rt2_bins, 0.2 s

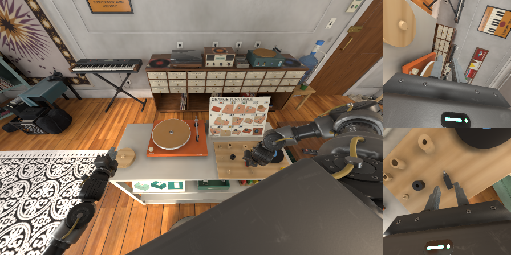R 302 -494 80, 22 -24 -95, -73 -68 0, 34. L 600 199 206, 93 -27 -25, 25 -7 97, 22. Base. Head -24 49. Camera 122 -32 789, 60 -27 -75, -41 -91 0

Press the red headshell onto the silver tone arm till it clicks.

0 130 124 115 128 128 143 176 128 128 128 128 128 128 204 128 128 128 128 128
